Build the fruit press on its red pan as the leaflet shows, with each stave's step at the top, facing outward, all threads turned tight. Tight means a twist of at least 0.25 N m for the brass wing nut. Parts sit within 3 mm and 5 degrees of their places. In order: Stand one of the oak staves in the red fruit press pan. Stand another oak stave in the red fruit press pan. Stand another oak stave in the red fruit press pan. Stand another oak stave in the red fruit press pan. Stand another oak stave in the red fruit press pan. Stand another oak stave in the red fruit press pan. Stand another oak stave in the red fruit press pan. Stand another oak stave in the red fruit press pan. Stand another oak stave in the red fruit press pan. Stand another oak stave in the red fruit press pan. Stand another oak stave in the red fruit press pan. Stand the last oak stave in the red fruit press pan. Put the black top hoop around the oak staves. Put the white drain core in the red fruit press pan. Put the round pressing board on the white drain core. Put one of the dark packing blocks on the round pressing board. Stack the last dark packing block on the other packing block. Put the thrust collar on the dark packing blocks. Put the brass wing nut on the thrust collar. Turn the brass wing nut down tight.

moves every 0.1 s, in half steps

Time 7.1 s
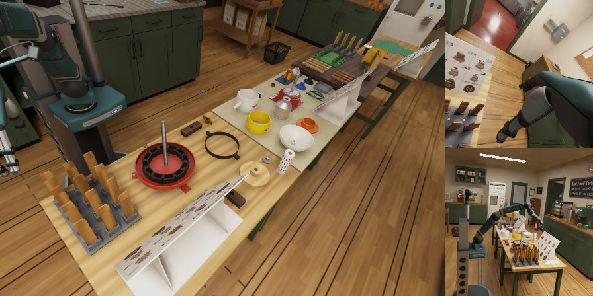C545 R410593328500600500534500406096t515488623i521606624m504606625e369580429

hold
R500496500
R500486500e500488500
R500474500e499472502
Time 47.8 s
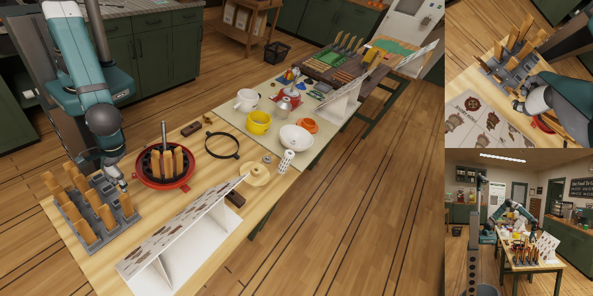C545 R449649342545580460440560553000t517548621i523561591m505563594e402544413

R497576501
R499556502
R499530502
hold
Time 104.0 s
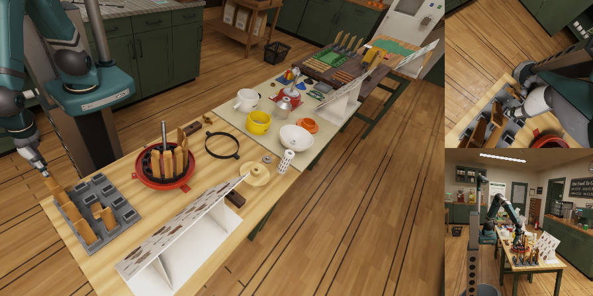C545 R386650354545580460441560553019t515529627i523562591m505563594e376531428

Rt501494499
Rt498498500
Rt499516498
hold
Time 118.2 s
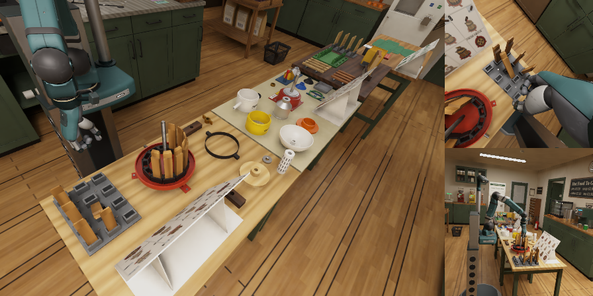C545 R422628373542580543444560443000t517550621i523563591m505564594e381528441

R451512436500606500500
R451512436498604499500
R451512436498606499500
R450512435500604500500
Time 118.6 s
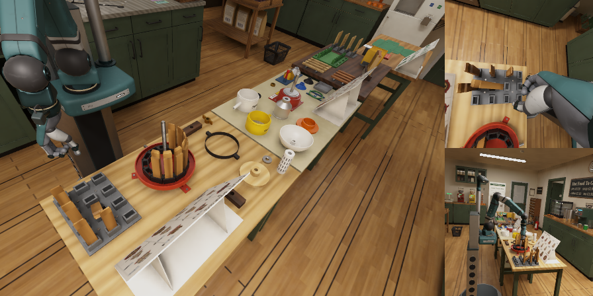C545 R412630358560580503420560496000t517550621i523563591m505564594e380529437

R446514433500604500500
R445524434500602500500
R448540441500594500500
R464568459500566500500
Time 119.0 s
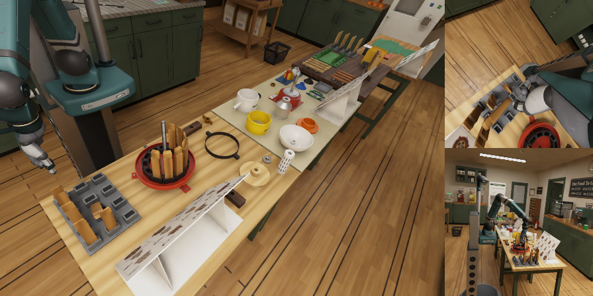C545 R401636344548580465436560548000t517550621i523563591m505564594e380531428

R481592478498536499500
R492598493
R498592499
R500576500500500500500
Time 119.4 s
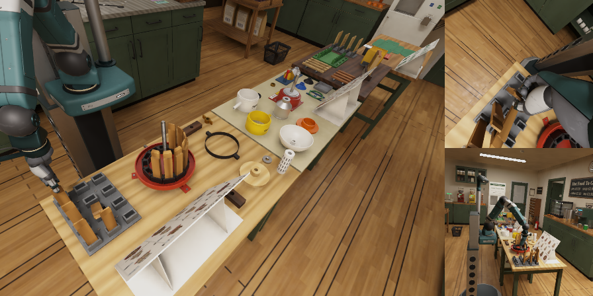C545 R399656342545580460440560553000t517550621i523563591m505564594e382537416

R502558501
R501530503
hold
R499500502
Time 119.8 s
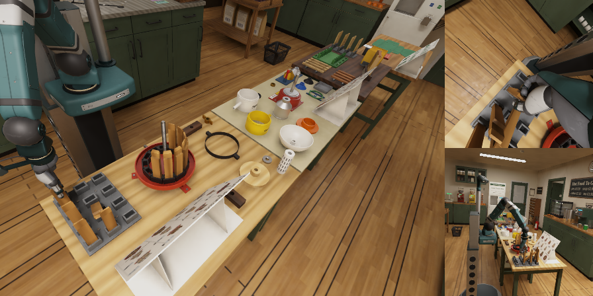C545 R399661342545580460440560553000t517550621i523563591m505564594e383539411

hold
Rt502508496
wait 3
Rt500502498
Rt500501499
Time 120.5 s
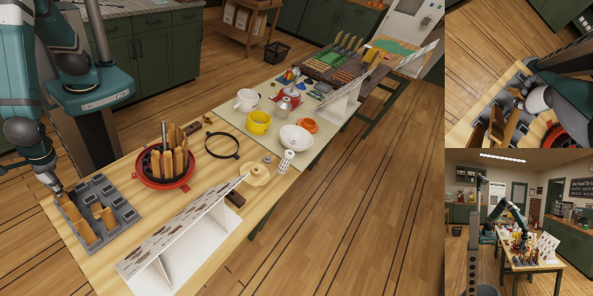C545 R399661342545580460440560553000t518554618i523563591m505564593e383539412

Rt500500499
Rt500501499
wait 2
R500478500
R500452500
